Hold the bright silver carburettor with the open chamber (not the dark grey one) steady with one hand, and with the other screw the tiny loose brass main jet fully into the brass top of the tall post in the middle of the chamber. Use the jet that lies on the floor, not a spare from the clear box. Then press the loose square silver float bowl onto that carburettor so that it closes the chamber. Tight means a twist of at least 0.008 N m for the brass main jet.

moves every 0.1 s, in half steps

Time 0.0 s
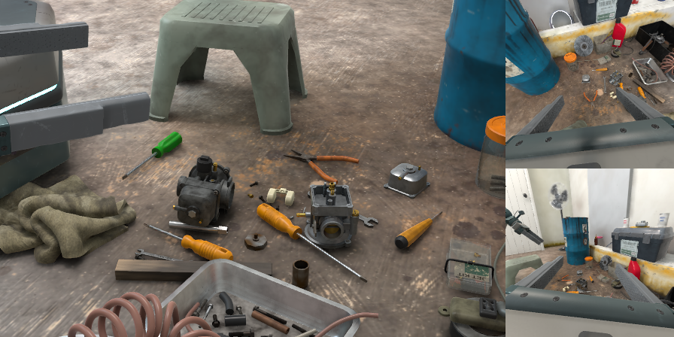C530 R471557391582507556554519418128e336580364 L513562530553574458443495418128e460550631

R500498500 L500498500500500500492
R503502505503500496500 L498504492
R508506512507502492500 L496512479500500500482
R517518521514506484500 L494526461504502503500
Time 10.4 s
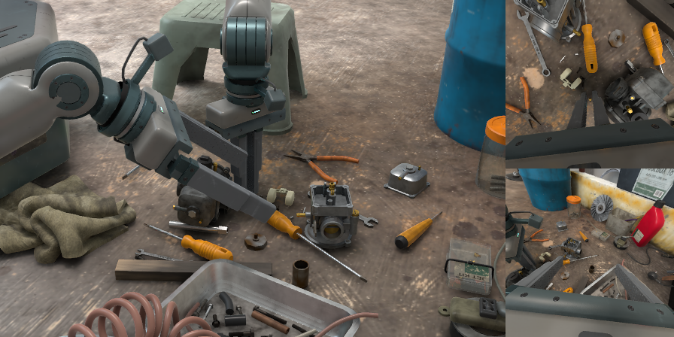C530 R504611428576562520526500403128e376601398 L501650485500600500423500437014e494553564

L502510499
L500508500
hold
hold
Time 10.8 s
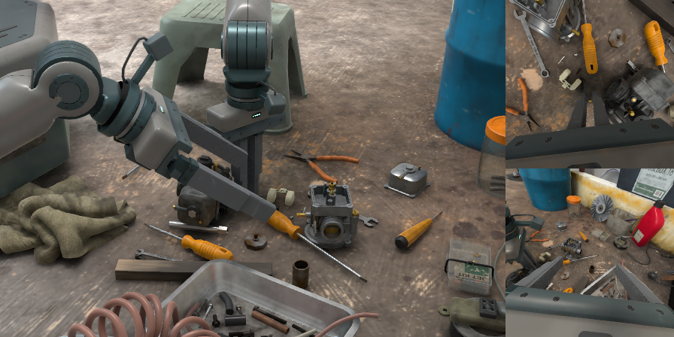C530 R504611428576562520526500403128e376601398 L501651484500600500422500437014e494554563

L500500500499500498486
hold
hold
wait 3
L498482501
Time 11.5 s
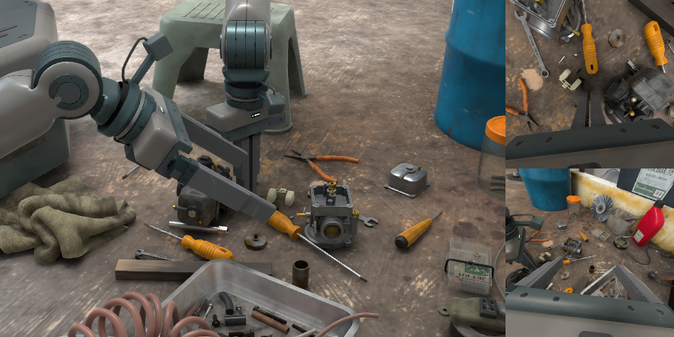C530 R504611428576562520526500403128e376601398 L501651484500600500422500437005e493554564

L500462500
L504432498497500499500
L506414495494502496500
L508410494482506491500
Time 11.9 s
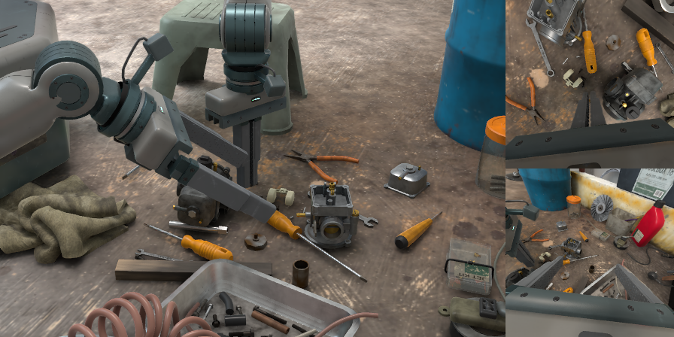C530 R504611428576561520526500403128e376601398 L501643484501600498422500437005e495549566

L510418493470508486500
L511426490461508484500
L511432490456506484500
L512434487454506485500
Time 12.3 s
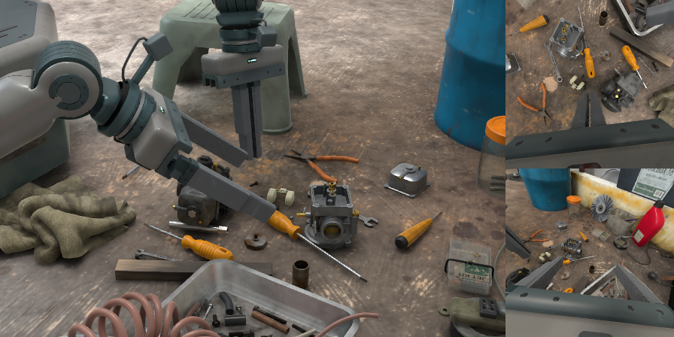C530 R504611428576561520526500403128e376601398 L503631483508598482420496440005e494545579

L514436488454504485500
L518438487454504485500
L521444485453502486500
L526448480453502487500
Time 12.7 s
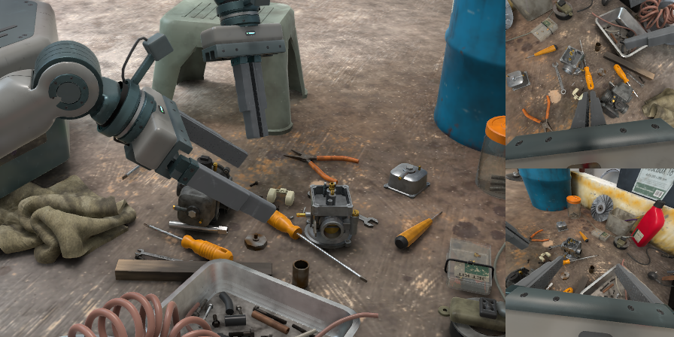C530 R504611428576561520526500403128e376601398 L505621481516589457418488445005e489544594

L528454479456502488500
Re501484475 L521466483469502491500
Re501464448 L512482492
Re502448428
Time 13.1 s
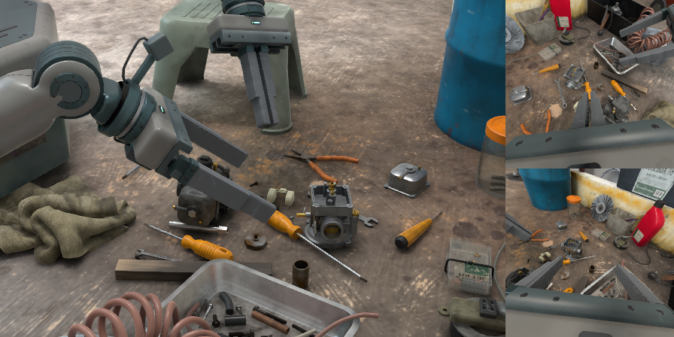C530 R504611428576562520525500403128e376599395 L510614478521575438416481449005e485545602

R500496500e504438424
Re505434426
Re508430431
Re511428436
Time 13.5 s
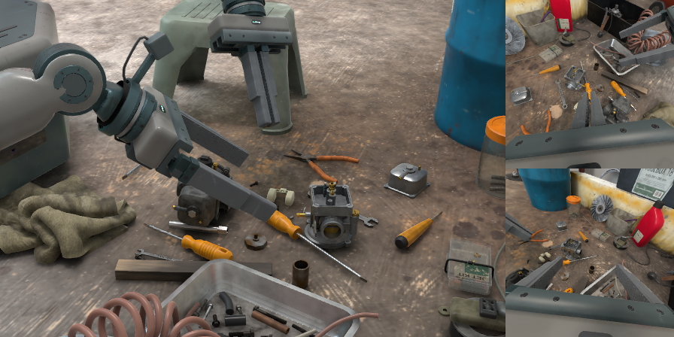C530 R504611428576561520525500403128e377588383 L510614478521575437416481449005e485545602

Re513426440
Re515426445
Re518424451
Re519424457
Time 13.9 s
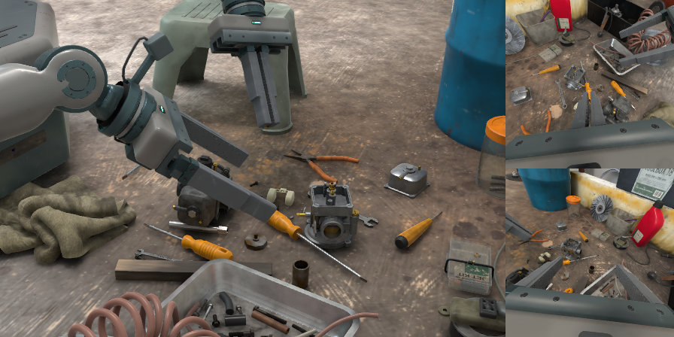C530 R504611428576561520525500403128e379576374 L510614478521575437416481449005e485545602

R499498507502492499500e517428462 L508492494492502497500
R498498519501478497500e514438470 L521484483477504494500
R498496537504464494500e513442473 L534480474465508488500
R498494550505450488500 L542480468460512487500
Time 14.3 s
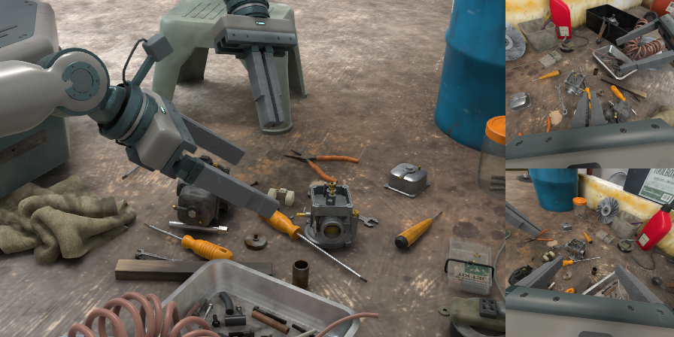C530 R504611431575560528535500406128e381565368 L513612475521568430415478453005e484546604

R500492554508450485500 L542484468462514486500e500502500
R502492544511460481500 L536488473470512488500
R502492539512472483500 L529492481478510491500
R503494532512482483500e520470499 L521496483485510492500
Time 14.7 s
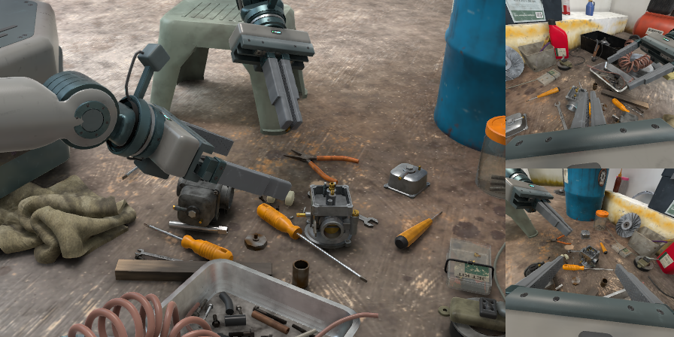C530 R504611438571553547555500417128e385556365 L518611471520553418410476463005e484546603

R505494533512486483500e502524513 L519496484487510493500
R503498532513488482500e476582528 L522496482487510491500
R501500538518494478500e463614538 L528498479486514489500e546426435
R504500543520500472500e461616547 L534498479485518487500e547428420
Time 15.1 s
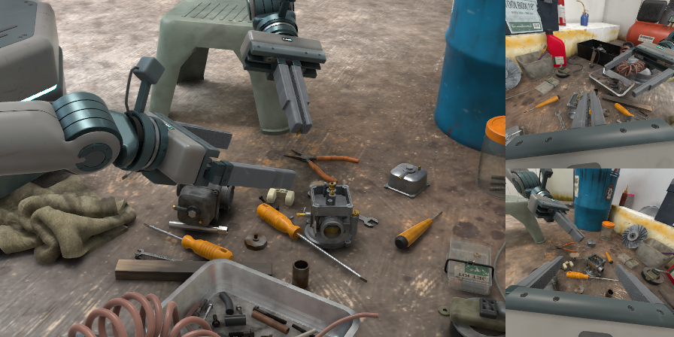C530 R505610445571540557563500422128e383565368 L523610468517544412407478471005e489538597

R508498547522508469500e470600548 L536496478487520487500e542444419
R511496548519512475500e504540530 L529498481490518489500e527470433
R510504533513518485500e535470503 L522500482494516492500e518490446
R510508520506520490500e552438492 L519502484494514492500
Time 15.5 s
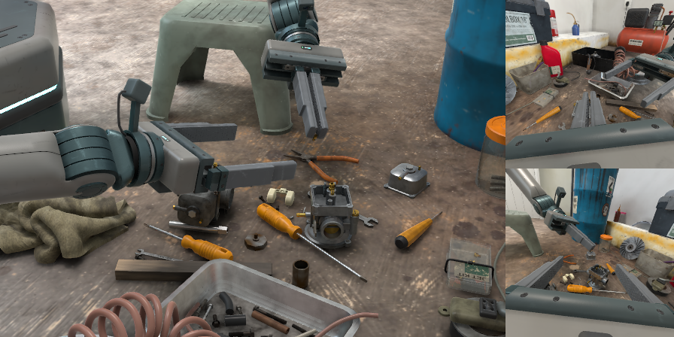C530 R506611452578524558559500419128e382573373 L527610464510537408403482482005e495530585

R509518509502522495500e555442497 L517502485496514493500
R509520509501524497500e547464510 L517502485496512493500
R511514513501522497500e540482518 L518500482496514491500e508512462
R515520517500528504500e556472528 L527504478498518487500e509520451
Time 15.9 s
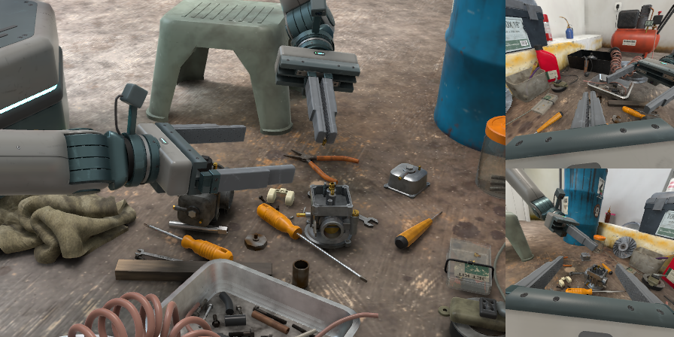C530 R508613454585520548549500413128e390566374 L531611462504534406401486491005e496531579

R521528521495534512500 L536510469499524485500e510528430
R525540519491540522500 L544512462503526483500e511530414
R528550511487544533500 L545516460505524484500e508536409
R529554504488546544500 L542516463506520486500e503536416
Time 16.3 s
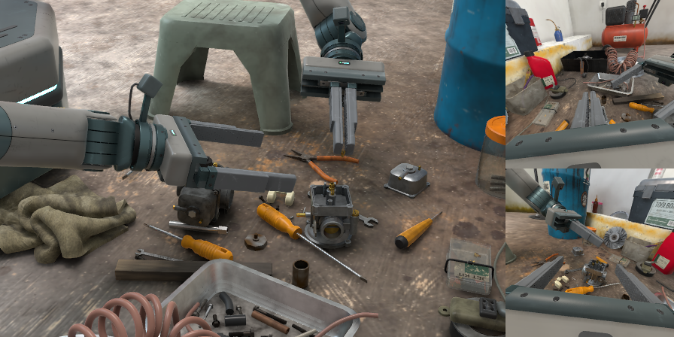C530 R513619458592529527528501404128e404558381 L538613456493534406400495506005e498535566

R528552497490546547500 L535512471505514488500e498532434
R525548492493544544500 L524508481505508493500e497524454
R521540494496532531500
R516528496500520518500 L504500496
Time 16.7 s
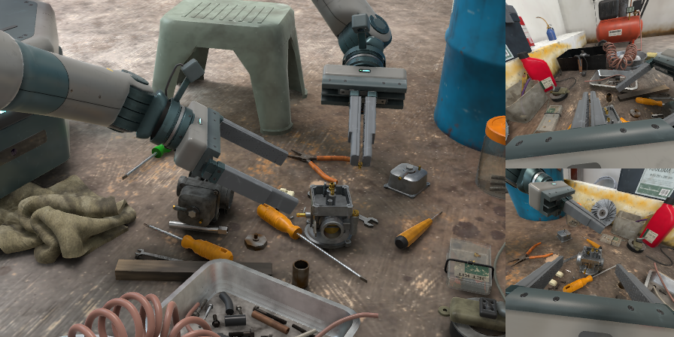C530 R517628457586552503504500400128e418549394 L542615452488537408401500513005e498539558

R510514497
R505504497501504502500
hold
hold
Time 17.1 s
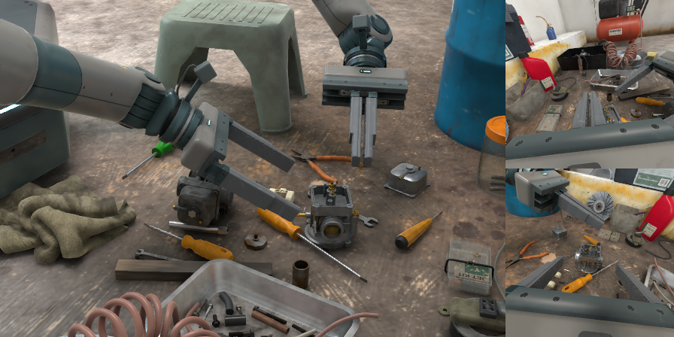C530 R519630456584554500500500400128e420549397 L543615452488538408401500513005e498539558

hold
R514506502 L488500504496502500500
R528516502 L479502506489506501500
R546528502 L470506511483508502500
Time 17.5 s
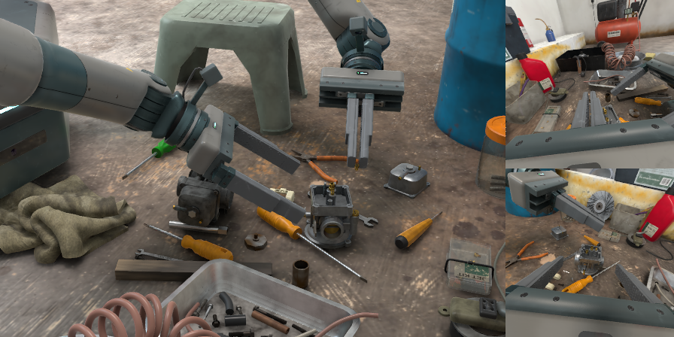C530 R521632457584554500500500400128e420550399 L540616452486535407401500514005e498540558

R554534500 L468506512479510504500
R561538501 L466510513479510504500
R558536500500500500491 L467512510481508503500
R549528500 L472516507487506502500
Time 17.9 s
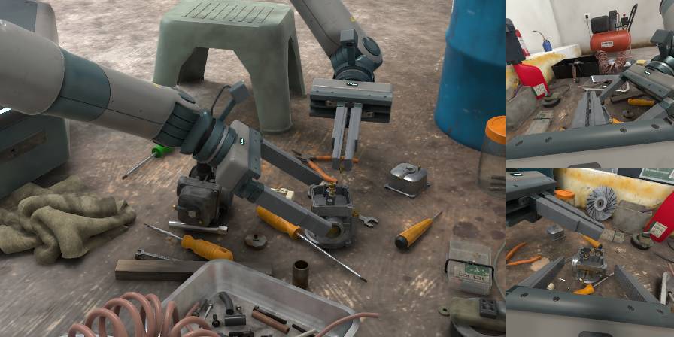C530 R530637457584554500500500400122e423555406 L536618454482525405402500519005e495548560

R536522500499500498490 L479518506491504500500
R527514500 L487518504
R521512501 L492516502
R513506500500500500500 L496510500
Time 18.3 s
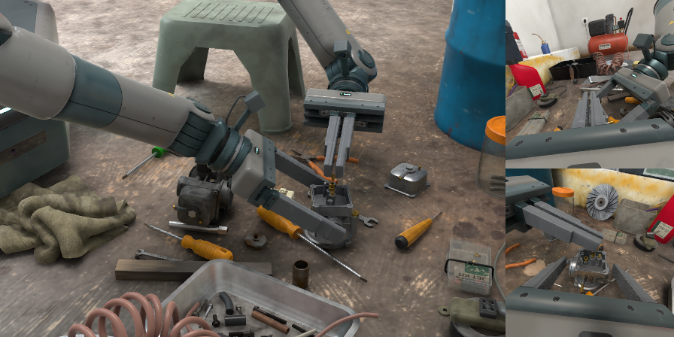C530 R536641457584554500500500400112e424558412 L533621455480521404402501521005e494553559

R506502499 L498504501
hold
R500496500500500500492
hold
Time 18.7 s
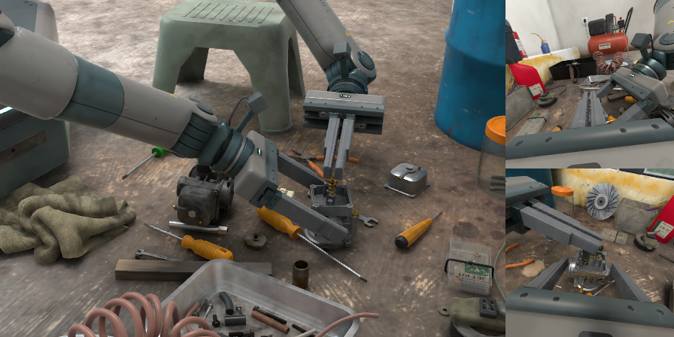C530 R537642457584554500500500400104e424558413 L533622455480521404402501521005e494554559

hold
hold
R500498500500500500477
hold
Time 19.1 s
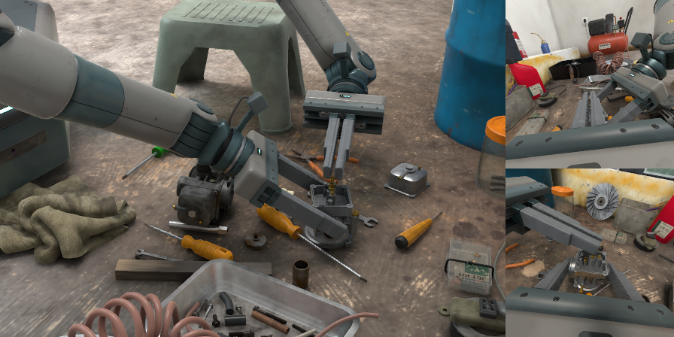C530 R537641457584554500500500400088e424558413 L533622455480521404402501521005e494554559

hold
hold
R500498500500500500492
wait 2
L500500500
hold
L498502501
L498502501
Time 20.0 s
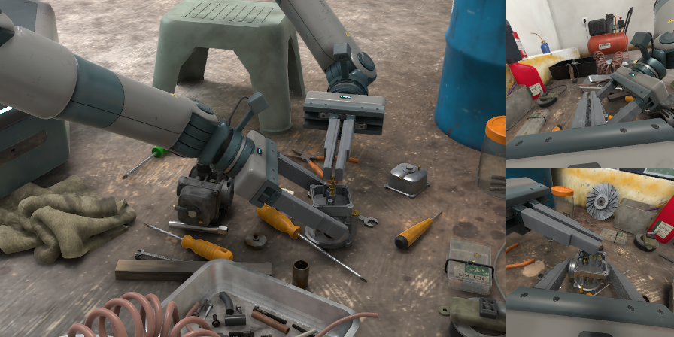C530 R537641457584554500500500400088e424558413 L533622455480521404402501521005e494554559

L498504501
L498504501
L500504500
L500502500
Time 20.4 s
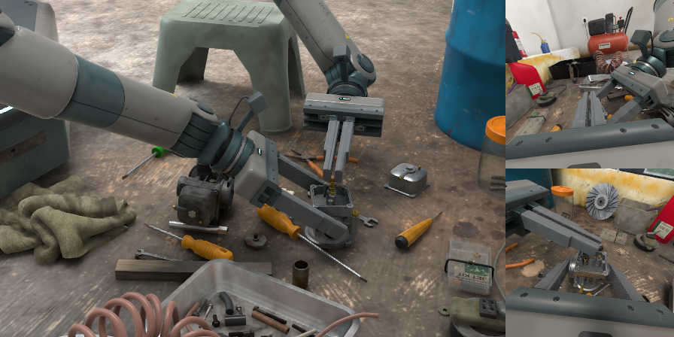C530 R537641457584554500500500400088e424558413 L533623455480521404402501521005e493555559

L500502500
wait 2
L498500501
L498498501500500500511
hold
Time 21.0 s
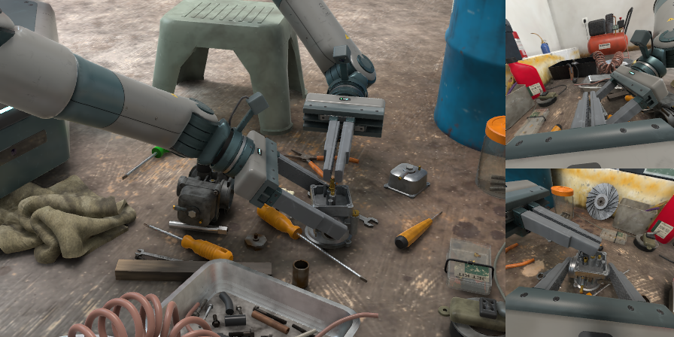C530 R537641457584554500500500400088e424558413 L533623455480521404402501521014e493555558

hold
hold
L499494498504500500500
L499490498522500496500
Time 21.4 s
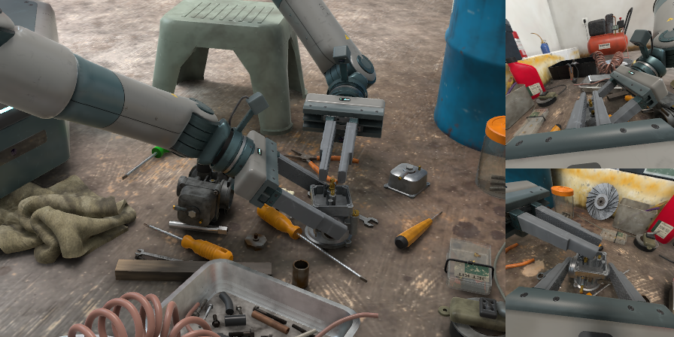C530 R537641457584554500500500400088e424558413 L533623455480521404402500521016e493555558

L500484500545498496500
L501482502559488515500
L502484504564474539500
L500490504564460560500
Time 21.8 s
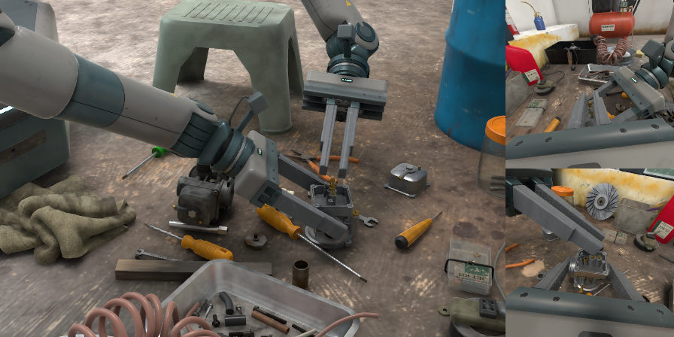C530 R537641457584554500500500400088e424558413 L533621455482545413402488514016e498537560

L500492504561448568500
L503494505554444567500
L503494505549442563500e501420439
L503496505545442558500
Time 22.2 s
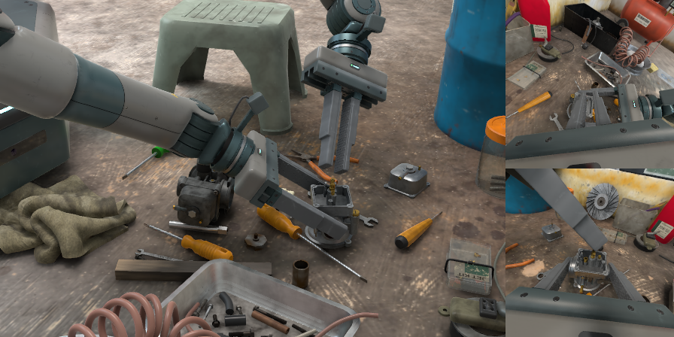C530 R537641457584554500500500400088e424558413 L533620455485565426415453476016e500519551

L502496504542440553500
L499498503541438551500
L499498503539434547500
L499500503538432546500
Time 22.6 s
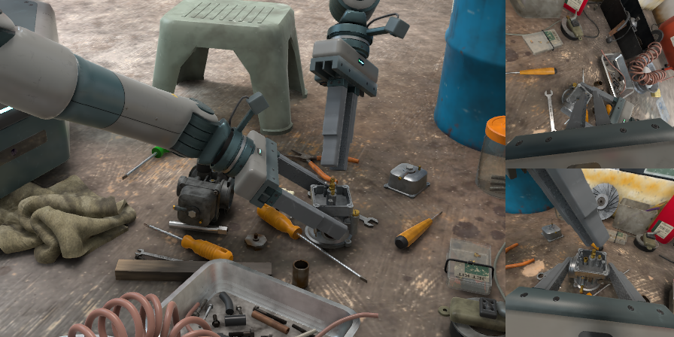C530 R537641457584554500500500400088e425558413 L533620456487577438447442438016e499511545

L501500502537430542500
L500500500536428540500
L501502502538424539503
L500500500537420538500
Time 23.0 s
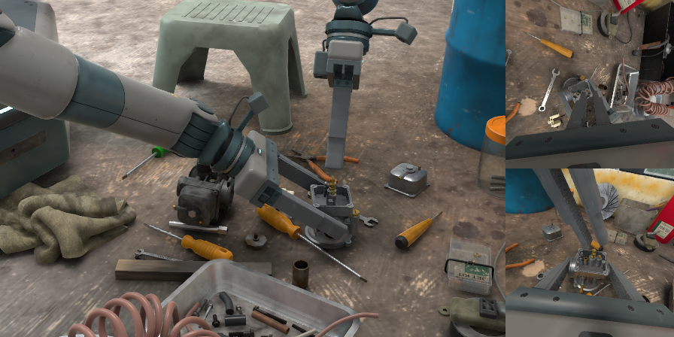C530 R537641457584554500500500400088e425558413 L533621456490585449485448416016e498507539

L500500500535416534500
L500500500536412531500
L501502502534410528500
L500502500535408525500
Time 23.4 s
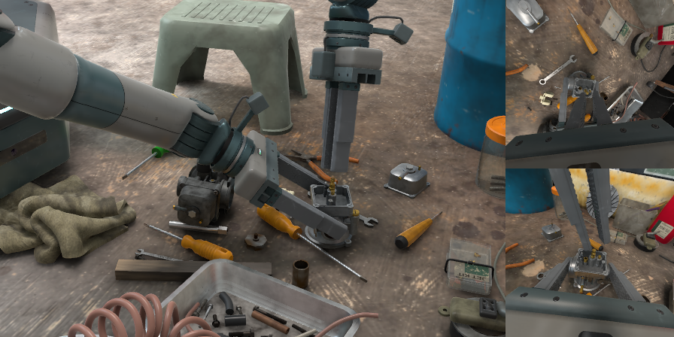C530 R537641457584554500500500400088e425558413 L533621456493594465543471414019e497505532

L500502500534404523500
L500502500534400519500
L500502500532396515500
L498504501532394511500
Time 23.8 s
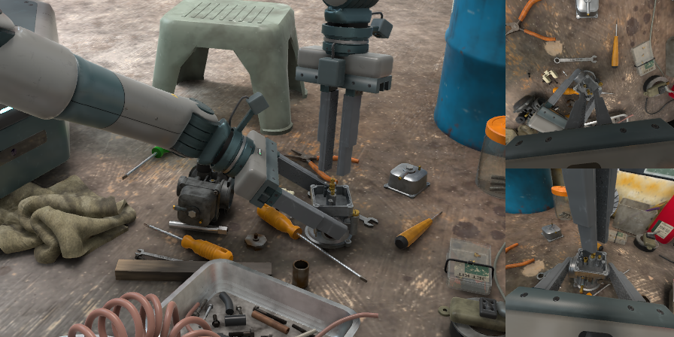C530 R537641457584554500500500400088e425558413 L533622456496598481585493448019e494504523

L498504501530392507500
L498504501529398504500
L500504500522412500500
L500504500515434499500
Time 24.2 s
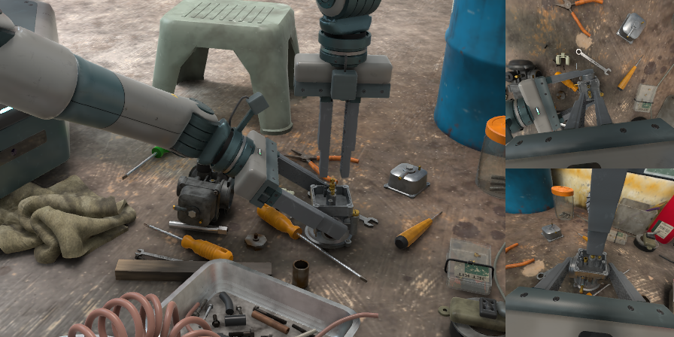C530 R537641457584554500500500400088e425558413 L533623456500600497600501504019e492507514

L500502500508462498500
hold
hold
hold
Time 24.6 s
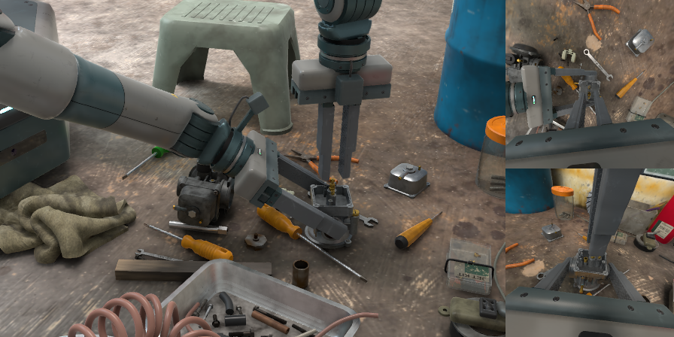C530 R537641457584554500500500400088e425558413 L533624456500600500598500520019e491508512

hold
L498502501500500500494e505518506
L497506499e504520509
L498510501e505524511
L500508500e504524504
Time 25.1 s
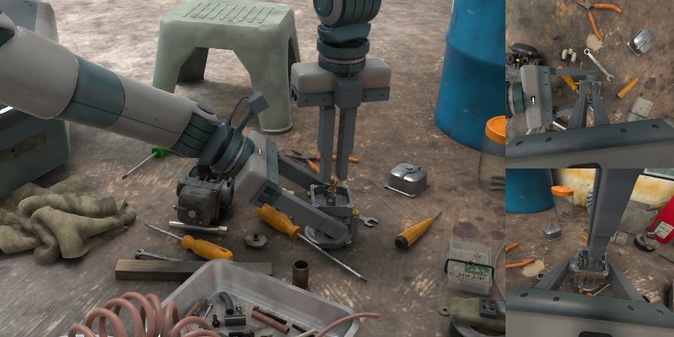C530 R537641457584554500500500400088e424558413 L533625456500600500598500521013e492509513

L500506500
hold
hold
hold
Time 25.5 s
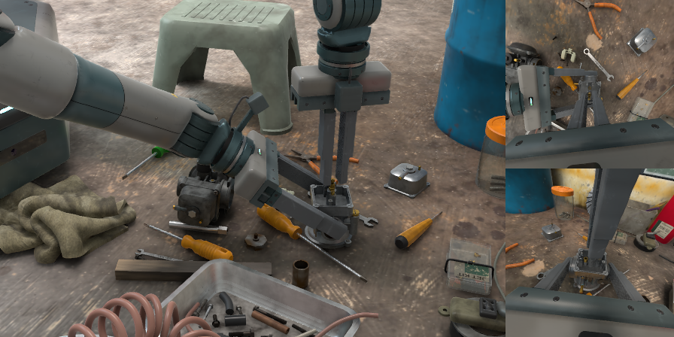C530 R537641457584554500500500400088e424558413 L533626456500600500598500521013e492511514

L498498501500500500494
hold
hold
hold
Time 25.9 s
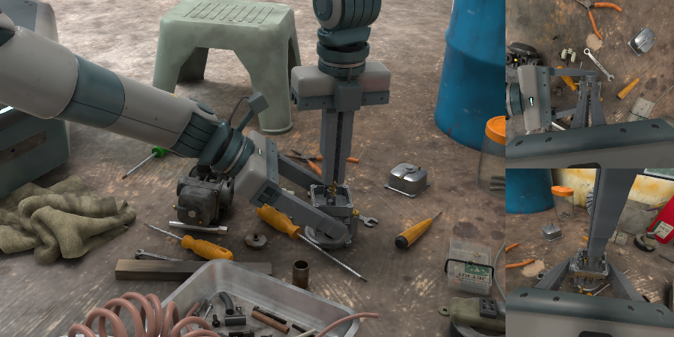C530 R537641457584554500500500400088e424558413 L533626456500600500598500521006e492511514

L500498500500524500500e505520515
L497498499500568500500e515542535
Re502502504 L499498498500608500500e521566555
L500498500500632500500
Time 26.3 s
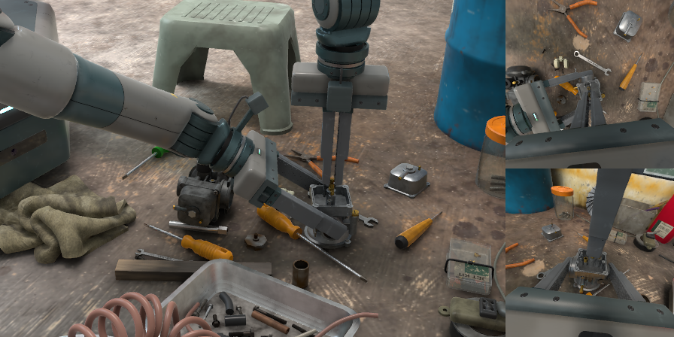C530 R536641457584554500500500400088e424558413 L533626456500600500600500491006e494516519

L503498501500640500500
L501498502500642500500
L500498500500640500500
L500496500500640500500
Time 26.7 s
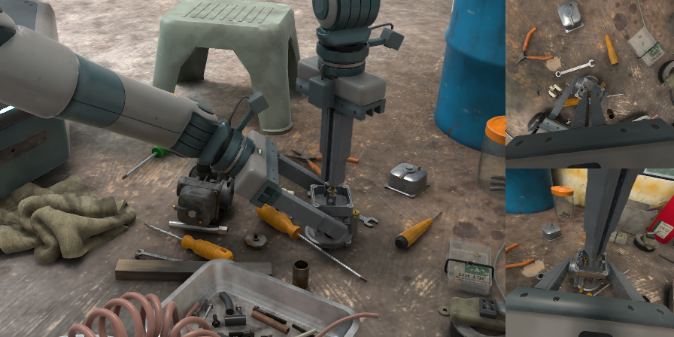C530 R537641457584554500500500400088e425558413 L533626456500600500554500416006e495521523

L500496500500640500500
L500496500500642500500
L500496500500642500500
L500496500500642500500
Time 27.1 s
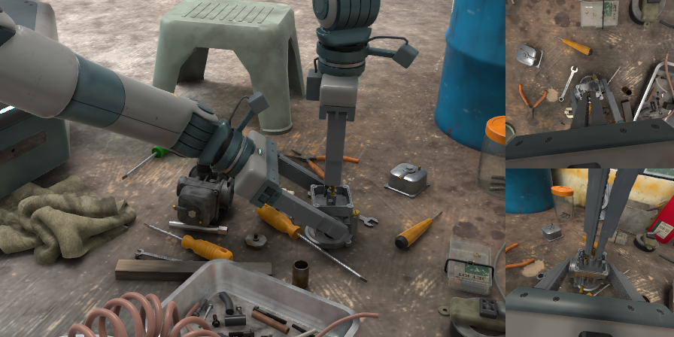C530 R537641457584554500500500400088e425558413 L533626457500600500485500401006e496524525

L500496500500642500500
L500496500500640500500
L500496500500640500500
L500496500500640500500
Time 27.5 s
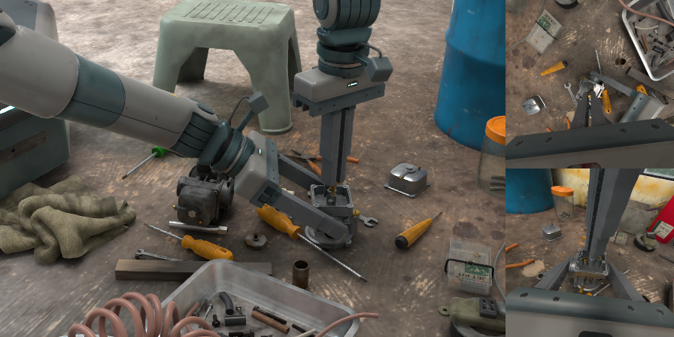C530 R537641457584554500500500400088e425558413 L533626457500600500412500452006e496526526

L500496500500642500500
L500496500500642500500
L500496500500642500500e499508498
L500496500499642498500
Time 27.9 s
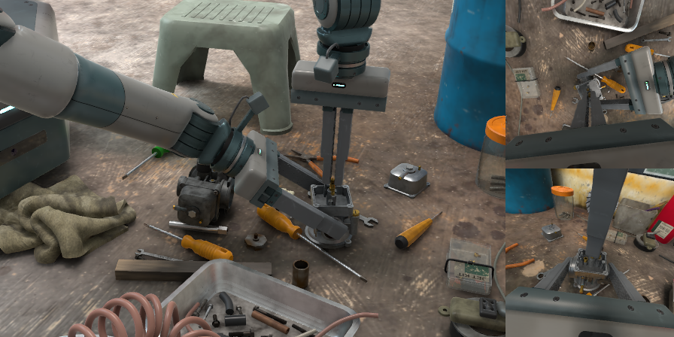C530 R537641457584554500500500400088e425558413 L533626457500600500405500532006e496528527

L500496500500640500500
L499496498502640499500
L499496498502640499500
L500496500502642499500
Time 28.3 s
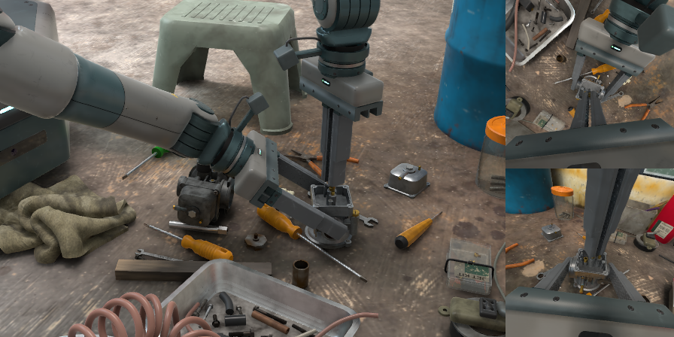C530 R537641457584554500500500400088e425558413 L533626456500600500458500591006e496529527

L500496500500642500500
L500496500500642500500
L500496500500616500500
L500496500500574500500
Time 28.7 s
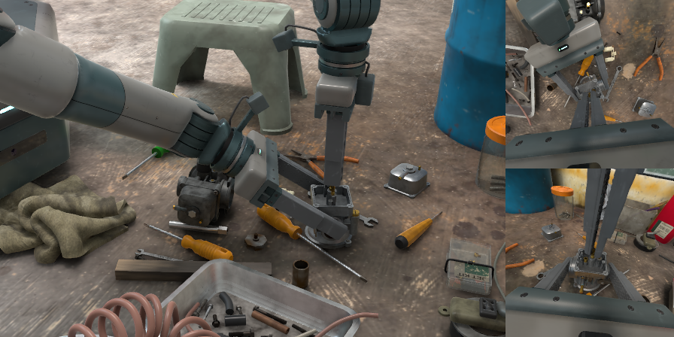C530 R537641457584554500500500400088e425558413 L533626456500600500532500595006e496530528

L500496500500532500507
hold
hold
hold
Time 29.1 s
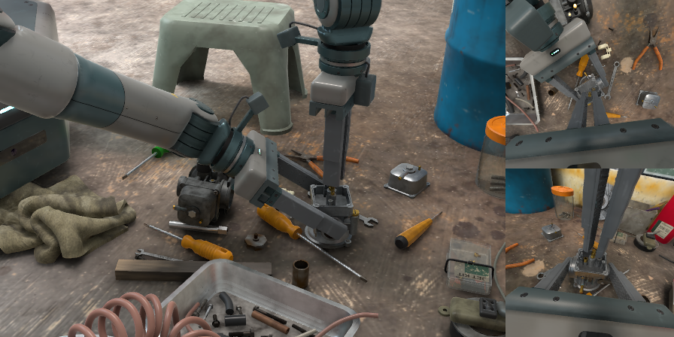C530 R537641457584554500500500400088e425558413 L533626456500600500539500592013e496530528

L498500501502476499500e497496490
L498498501500432500500
L499498498499392498500
L500498500499368498500
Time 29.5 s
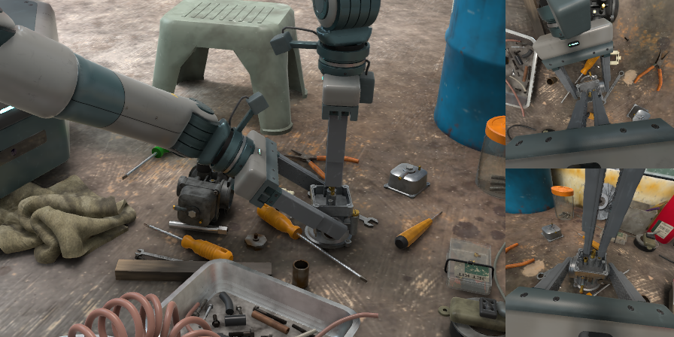C530 R537641457584554500500500400088e425558413 L533626456500600500500500600013e496529527

L498498501500362500500
L498496501498360501500
L500496500498358501500
L500498500500358500500e497494490
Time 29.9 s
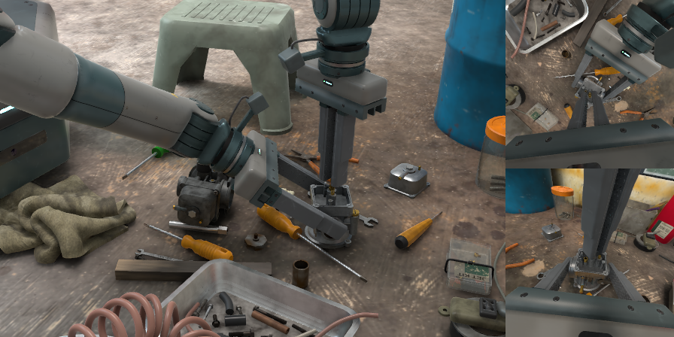C530 R537641457584554500500500400088e425558413 L533626456500600500428500569013e496528527

L500498500500358500500
L500496500500360500500
L500496500499360498500
L498498501499360498500
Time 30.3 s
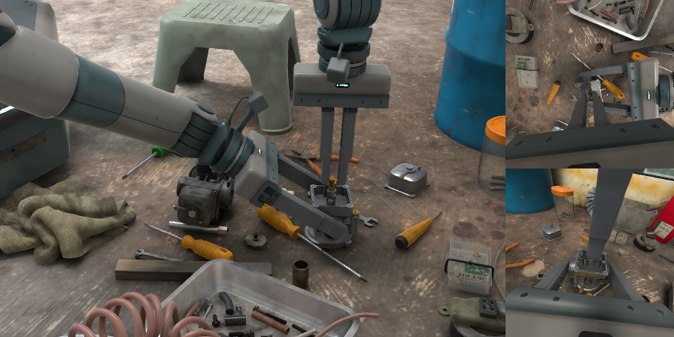C530 R537641457584554500500500400088e425558413 L533626456500600500400500495013e496527526

L498498501499358498500
L498498501498358501500
L500498500498358501500
L500498500500358500500e496494488
